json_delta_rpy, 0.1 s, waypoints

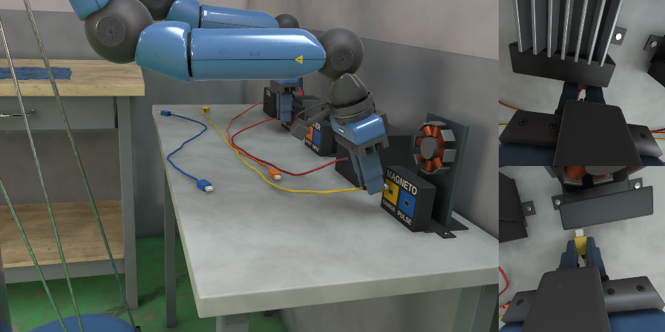R 606 -330 893, 37 0 -93, 0 -100 0, 16. L 622 181 885, 6 0 -100, 0 -100 0, 16. Base. Camera 221 -981 1162, 25 91 -33, 97 -24 4

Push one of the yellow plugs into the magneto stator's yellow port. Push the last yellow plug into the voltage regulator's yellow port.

{"right": {"position": {"x": 0.0, "y": -3.6, "z": -3.2}, "rotation": {"roll": 0.0, "pitch": 0.2, "yaw": 0.0}, "grip": 0.00}, "left": {"position": {"x": 0.9, "y": -0.9, "z": -4.3}, "rotation": {"roll": -0.4, "pitch": 0.5, "yaw": -0.3}, "grip": 0.00}}
